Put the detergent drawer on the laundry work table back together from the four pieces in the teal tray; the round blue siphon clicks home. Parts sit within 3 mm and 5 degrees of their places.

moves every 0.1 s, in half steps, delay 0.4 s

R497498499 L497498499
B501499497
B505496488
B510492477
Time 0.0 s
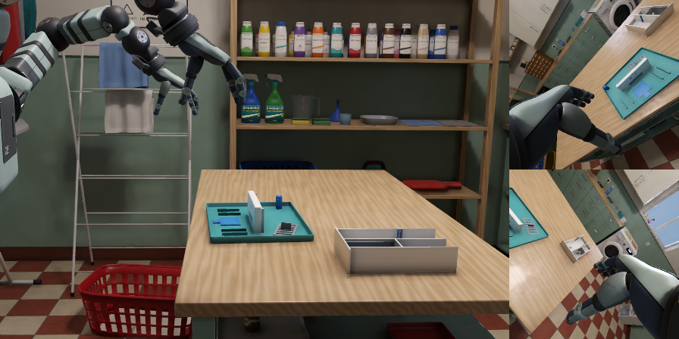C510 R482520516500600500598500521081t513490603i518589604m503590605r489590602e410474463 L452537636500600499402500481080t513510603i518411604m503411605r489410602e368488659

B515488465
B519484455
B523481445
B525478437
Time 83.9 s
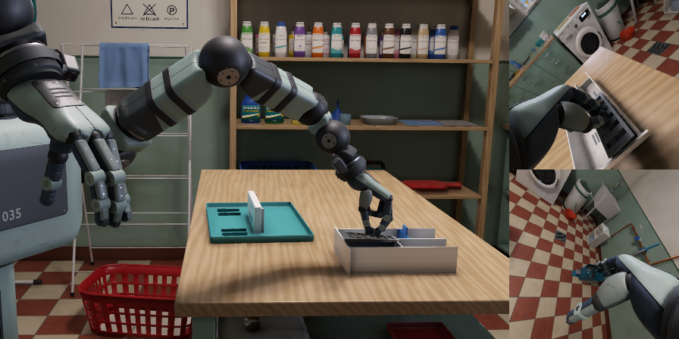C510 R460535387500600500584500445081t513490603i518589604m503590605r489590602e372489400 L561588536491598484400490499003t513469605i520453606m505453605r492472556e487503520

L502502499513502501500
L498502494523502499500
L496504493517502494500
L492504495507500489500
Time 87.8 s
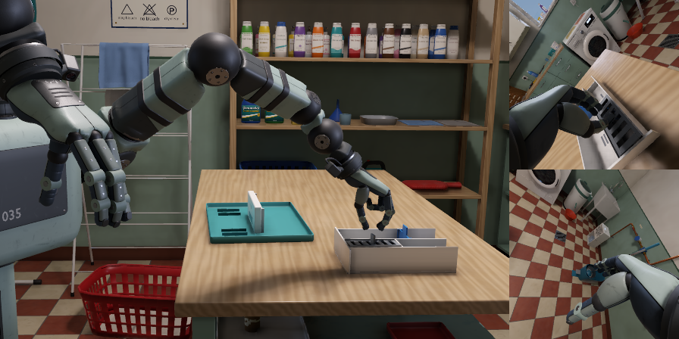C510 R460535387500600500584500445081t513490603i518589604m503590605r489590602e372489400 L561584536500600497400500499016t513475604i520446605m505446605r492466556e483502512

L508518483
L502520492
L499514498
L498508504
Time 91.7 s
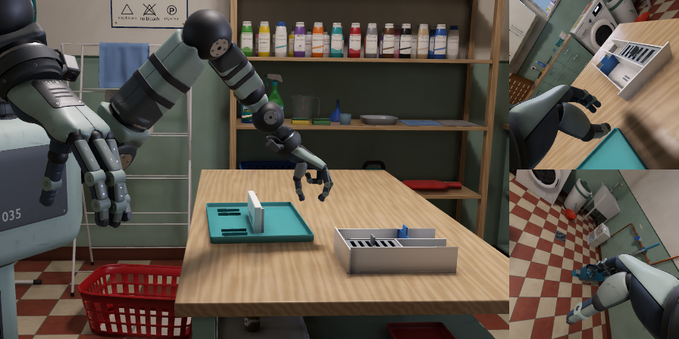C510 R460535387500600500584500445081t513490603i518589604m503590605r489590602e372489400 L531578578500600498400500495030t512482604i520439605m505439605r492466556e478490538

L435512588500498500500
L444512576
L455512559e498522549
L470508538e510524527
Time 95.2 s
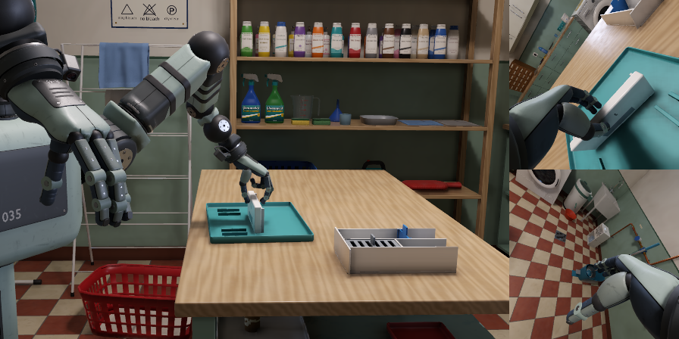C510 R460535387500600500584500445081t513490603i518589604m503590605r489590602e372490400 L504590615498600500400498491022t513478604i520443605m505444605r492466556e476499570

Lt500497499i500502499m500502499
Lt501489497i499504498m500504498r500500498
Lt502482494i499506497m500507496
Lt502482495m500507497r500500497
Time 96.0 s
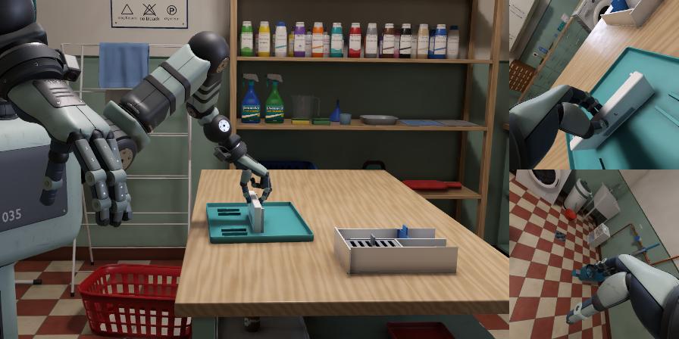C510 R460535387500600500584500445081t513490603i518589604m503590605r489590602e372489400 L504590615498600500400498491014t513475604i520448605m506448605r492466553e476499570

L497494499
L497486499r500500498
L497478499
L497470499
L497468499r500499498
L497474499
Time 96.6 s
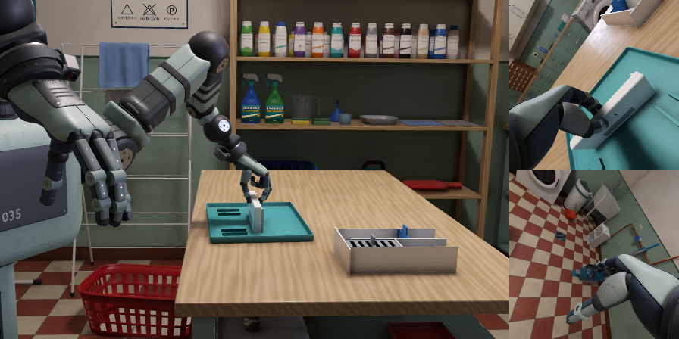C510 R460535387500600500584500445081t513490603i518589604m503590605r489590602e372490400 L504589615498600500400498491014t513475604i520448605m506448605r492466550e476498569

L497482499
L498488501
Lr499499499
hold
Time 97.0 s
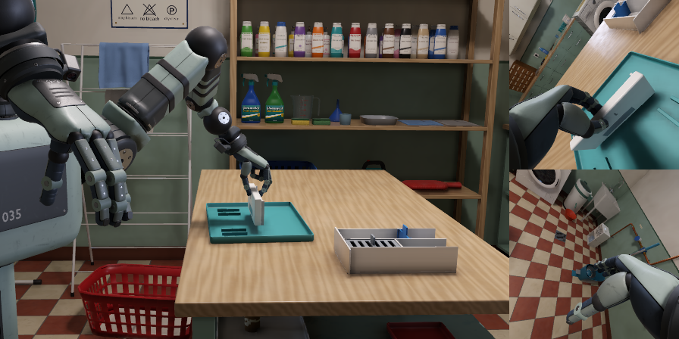C510 R460535387500600500584500445081t513490603i518589604m503590605r489590602e372490400 L504584615498600500400498491014t513475604i519448605m506448605r492465548e475496567

hold
hold
hold
L496498498
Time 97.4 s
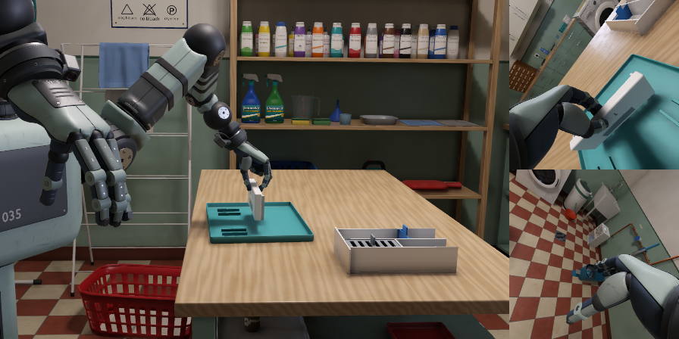C510 R460535387500600500584500445081t513490603i518589604m503590605r489590602e372489400 L504582615498600500400498491014t513475604i519448605m506448605r491464547e475495567

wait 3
Lr500501503
hold
hold
Lr500501501
Lr500502501
hold
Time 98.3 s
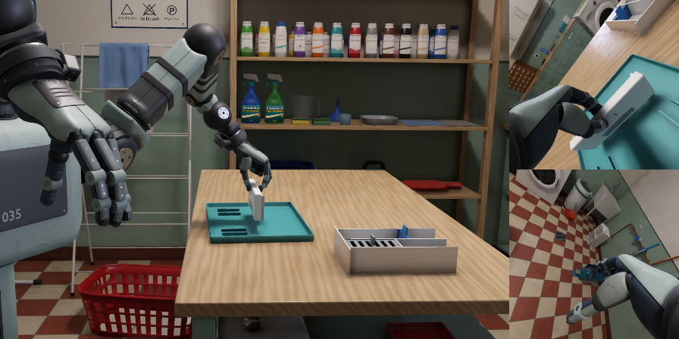C510 R460535387500600500584500445081t513490603i518589604m503590605r489590602e372489400 L504582615498600500400498491014t513475604i519448605m506448605r491465548e475495567

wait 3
L508488479
L523478455
L536472430502500499500
L544470416
L548472411502502499500
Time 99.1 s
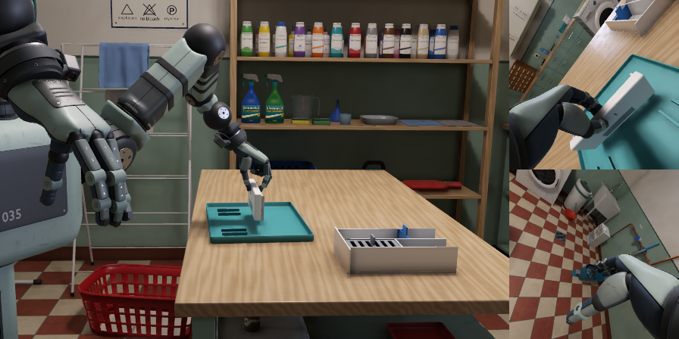C510 R460535387500600500584500445081t513490603i518589604m503590605r489590602e372490400 L504582615498600500400498491014t513475604i519448605m506448605r491467550e475495565

L548476411
L548480411503502501500
L549484412503502501500e506508401
L549486410502502499500e504514405
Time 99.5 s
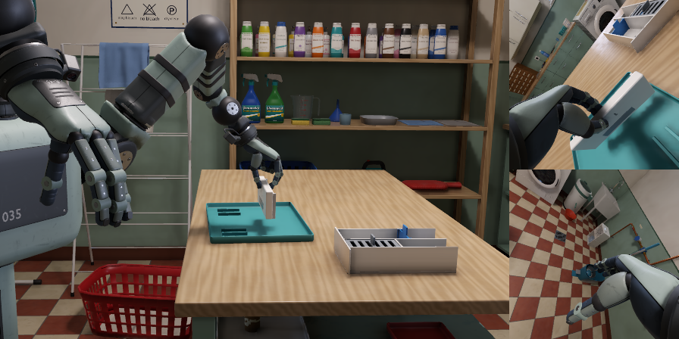C510 R460536387500600500584500445081t513490603i518589604m503590605r489590602e372490400 L513576599498600501400498492014t513475604i519448605m506448605r491467550e477490547

L549488410503502498500
L549490410
L549494410502502499500
L549498410502504499500
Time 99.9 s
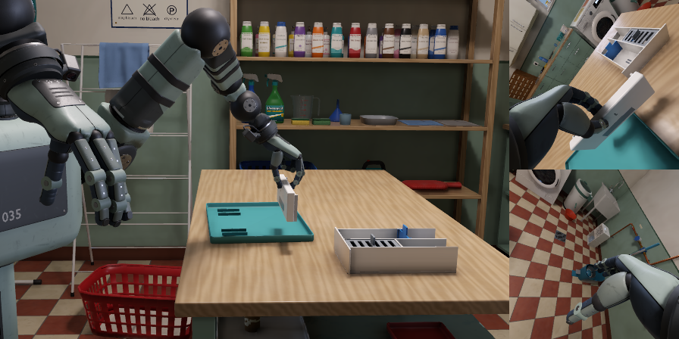C510 R460535387500600500584500445081t513490603i518589604m503590605r489590602e372489400 L524573579498600503400498493014t513475604i519448605m506448605r491467550e478492526

L547502413
L540504428502500499500
L530506443
L520504461e499522472
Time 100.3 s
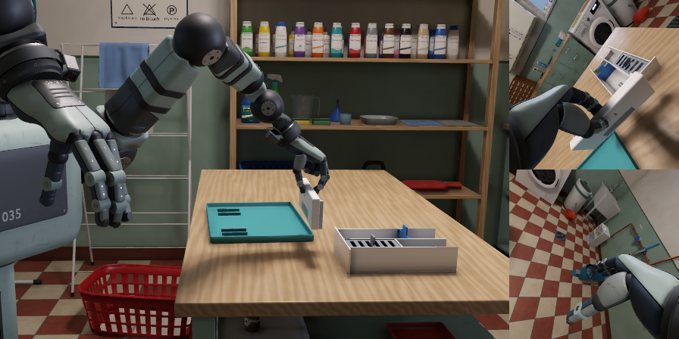C510 R460536387500600500584500445081t513490603i518589604m503590605r489590602e372489400 L535572559498600505400499495014t513475604i519448605m506448605r491467550e475496509

L512502478500502500500
L505500490
hold
hold
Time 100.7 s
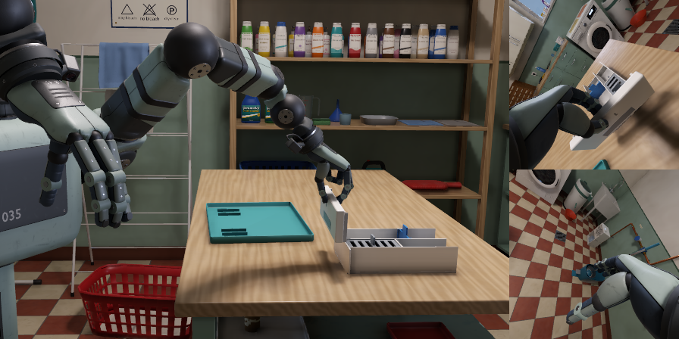C510 R460536387500600500584500445081t513490603i518589604m503590605r489590602e372489400 L543574544498600506400499495014t513475604i519448605m506448605r491467550e474500500

hold
hold
hold
L500498504
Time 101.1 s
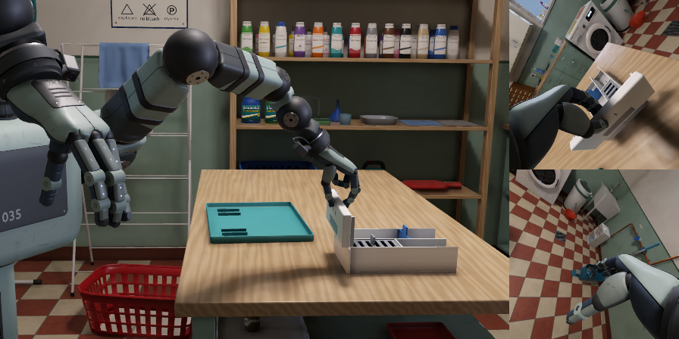C510 R460535387500600500584500445081t513490603i518589604m503590605r489590602e372489400 L545574542498600506400498496014t513475604i519448605m506448605r491467550e474501499

hold
hold
hold
hold
hold
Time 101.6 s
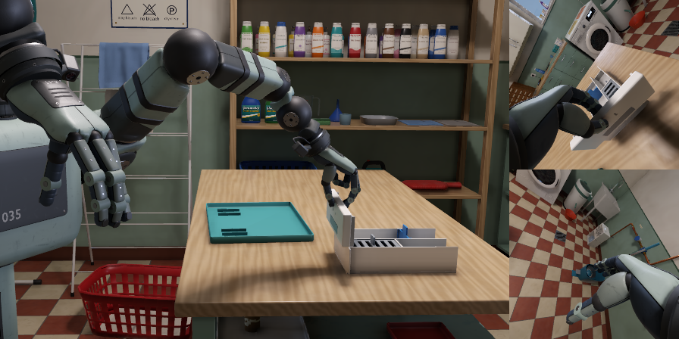C510 R460536387500600500584500445081t513490603i518589604m503590605r489590602e372489400 L545574542498600506400499496014t513475604i519448605m506448605r491467550e474501500

hold
L498506501500498500500
L497512499
L499516498
L500516500
L501510502
L503504505
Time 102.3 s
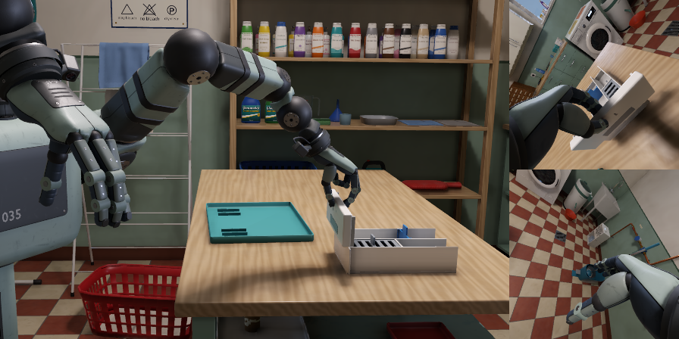C510 R460535387500600500584500445081t513490603i518589604m503590605r489590602e372489400 L545575542498600506400498495014t513475604i519448605m506448605r491467550e474502499

L502500511
L500498514
L500496514
L499498513
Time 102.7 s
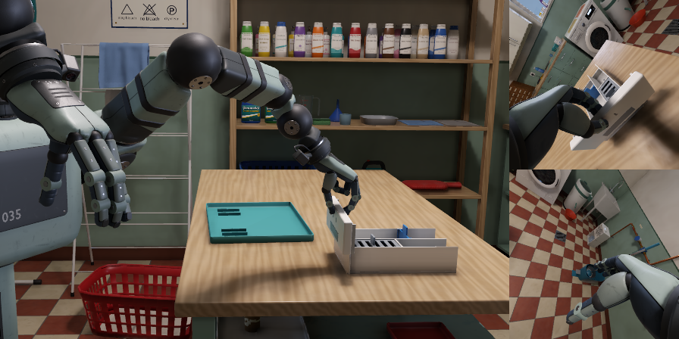C510 R460536387500600500584500445081t513490603i518589604m503590605r489590602e372489400 L545578542498600506400498495014t513475604i519448605m506448605r491467550e476503500

L500500507500502500500
L499502503
L498506501500502500500
L498510501
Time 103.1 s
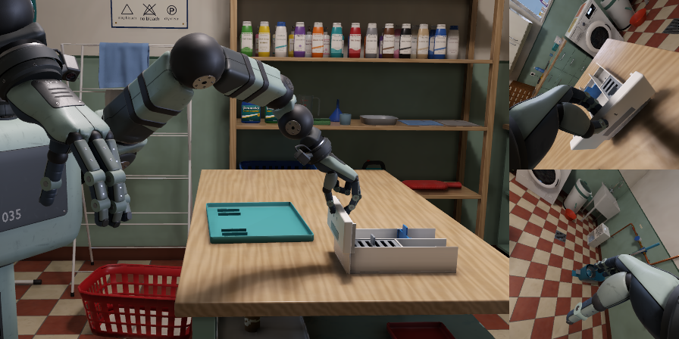C510 R460535387500600500584500445081t513490603i518589604m503590605r489590602e372489400 L546578545498600506400498495014t513475604i519448605m506448605r491467550e477503502

L498516504497500499500
L496518505493498500500
hold
L498502501
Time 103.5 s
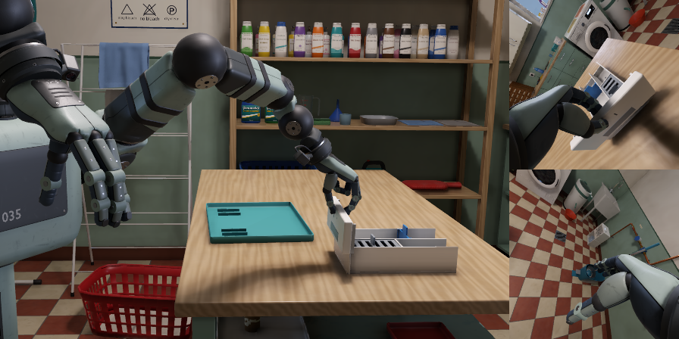C510 R460535387500600500584500445081t513490603i518589604m503590605r489590602e372489400 L546579545498600506400498496014t513475604i519448605m506448605r491467550e478503502

hold
hold
hold
hold
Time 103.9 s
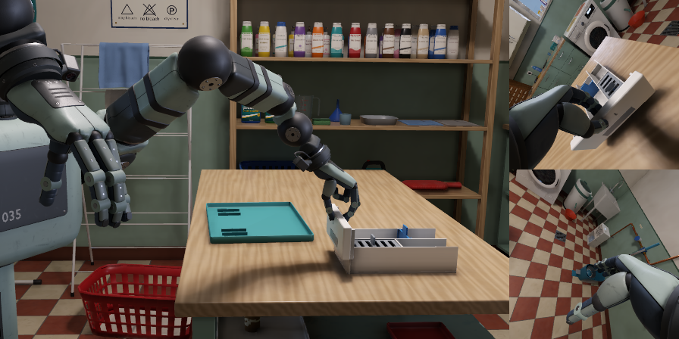C510 R460535387500600500584500445081t513490603i518589604m503590605r489590602e372489400 L546582546498600503400498495014t513475604i519448605m506448605r491467550e479504504

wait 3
L498514501497500499500
L498528504496500500500
L498536504496500500500
L499534503
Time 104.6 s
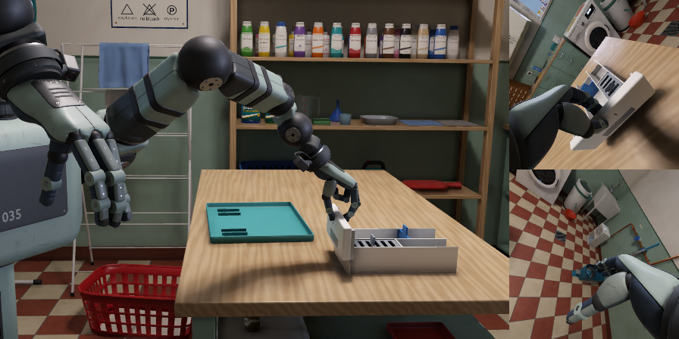C510 R460535387500600500584500445081t513490603i518589604m503590605r489590602e372489400 L546582546498600503400498496014t513475604i519448605m506448605r491467550e479504504

L497526502
L497516502
L497508499
hold
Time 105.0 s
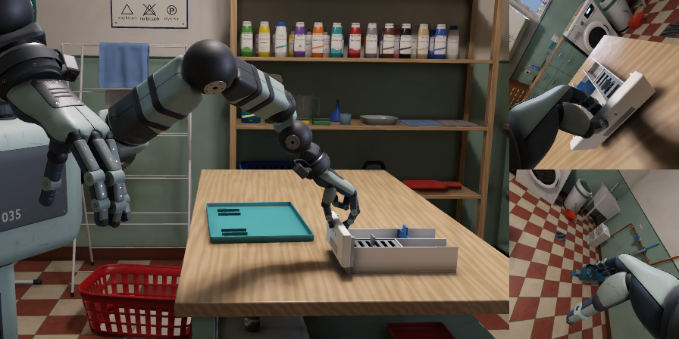C510 R460535387500600500584500445081t513490603i518589604m503590605r489590602e372489400 L546589546498600500400498496014t513475604i519448605m506448605r491467550e483507505

hold
hold
hold
Lt501488497i499506498m499506498r501501501
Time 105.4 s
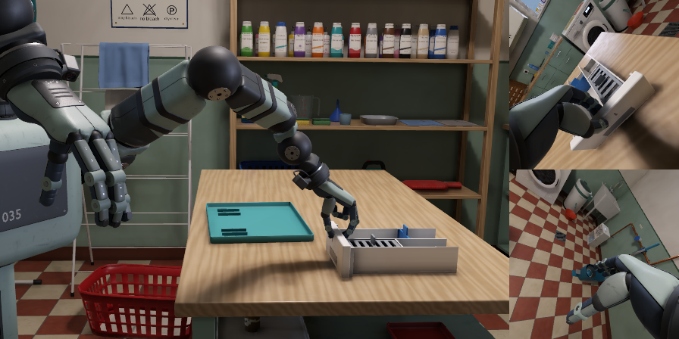C510 R460536387500600500584500445081t513490603i518589604m503590605r489590602e372489400 L545592546498600500400498496014t513475604i519448605m506448605r491467550e483508505

Lt500496499i500502499m500502499r500501500
Lt500501500i500499500m500499500r500499500
Lr499499499
Lt500501500i500499500m500499500
Li500499500m500499500
Lt500503500i500497500m500497500
Lt500506500i500494500m500493500r501500502
Lt500505500i500494500r501500503
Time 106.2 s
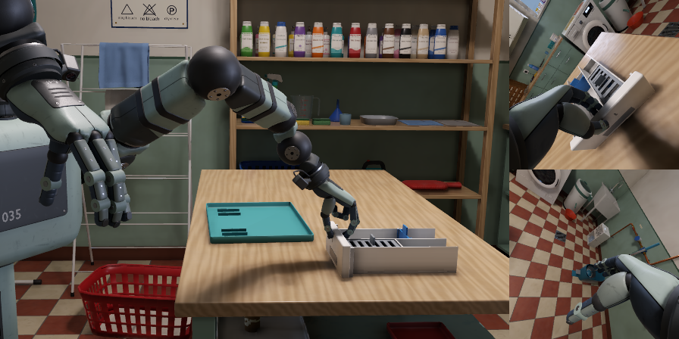C510 R460536387500600500584500445081t513490603i518589604m503590605r489590602e372489400 L545592546498600500400498496019t513477604i520446605m506446605r491467550e483508505

Lt500502500r501500504
hold
Lm499500500r500499502
L498498501
L498490501r500500501
L497478502r500500501
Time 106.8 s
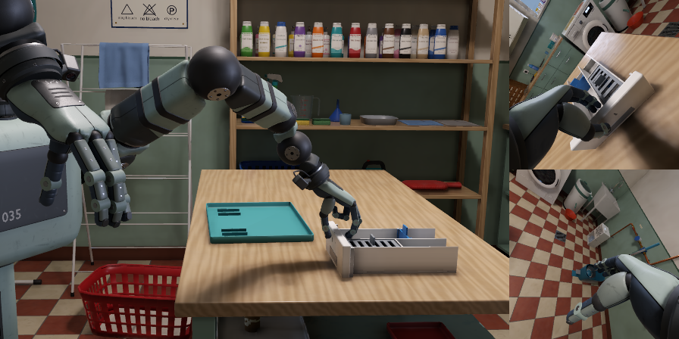C510 R460536387500600500584500445081t513490603i518589604m503590605r489590602e372489400 L545592546498600500400498496030t512482604i520440605m506439606r492467553e483508505

L496462500e489488498
L493450500
L487432499
L476422496
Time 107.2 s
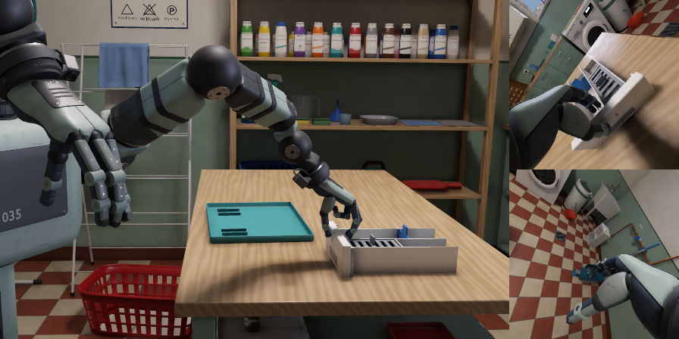C510 R460536387500600500584500445081t513490603i518589604m503590605r489590602e372489400 L545590546498600500400498496029t512482604i520440605m505439606r492466555e483506505

L461422491
L450430489
L450444489
L459460491e464484480
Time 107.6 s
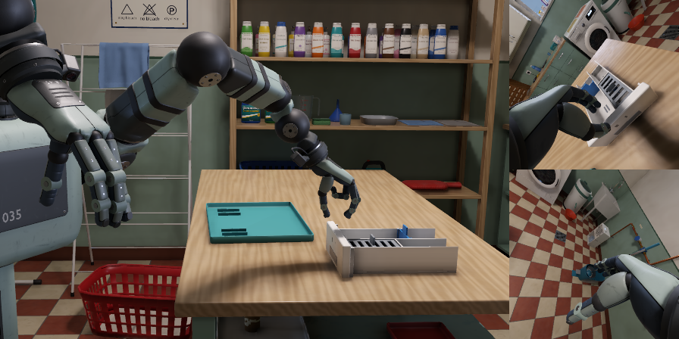C510 R460535387500600500584500445081t513490603i518589604m503590605r489590602e372489400 L543576545498600500400498496029t512482604i520440605m505439606r492466556e476499504

L470476493
L481486496
L490494499
hold
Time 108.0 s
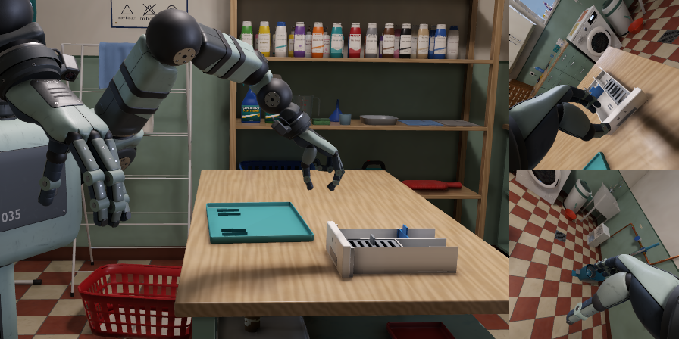C510 R460535387500600500584500445081t513490603i518589604m503590605r489590602e372489400 L533564543498600500400498496029t512482604i520440605m505439606r492466556e465493501

hold
hold
hold
hold
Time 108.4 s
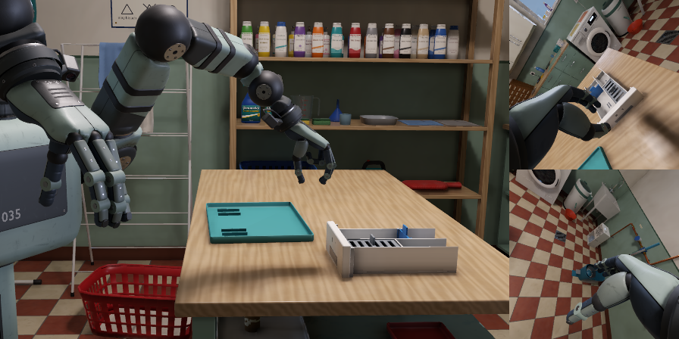C510 R460536387500600500584500445081t513490603i518589604m503590605r489590602e372489400 L531562542498600500400498496029t512482604i520440605m505439606r492466556e463492499

hold
hold
hold
hold
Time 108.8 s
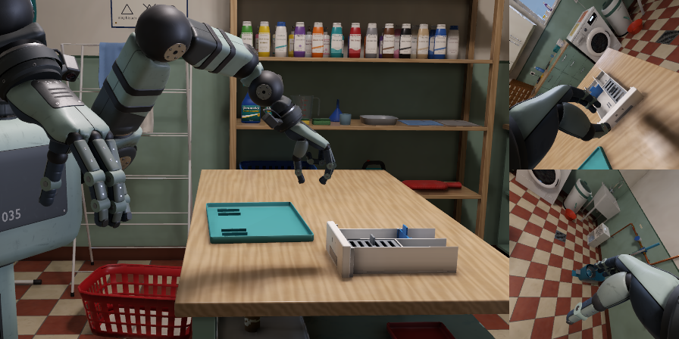C510 R460536387500600500584500445081t513490603i518589604m503590605r489590602e372489400 L531562542498600500400498496029t512482604i520440605m505439606r492466556e463492499

hold
hold
hold
hold
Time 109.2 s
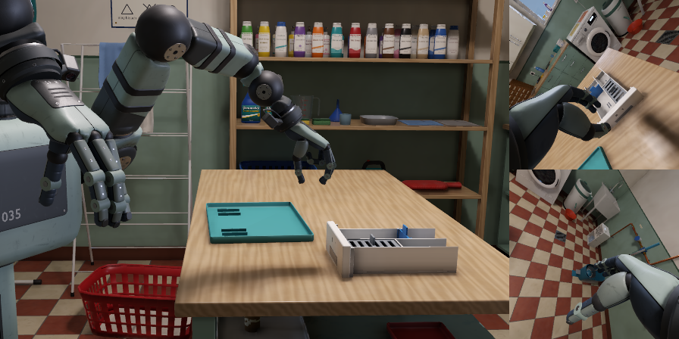C510 R460536387500600500584500445081t513490603i518589604m503590605r489590602e372489400 L531562542498600500400498496029t512482604i520440605m505439606r492466556e463492499

done
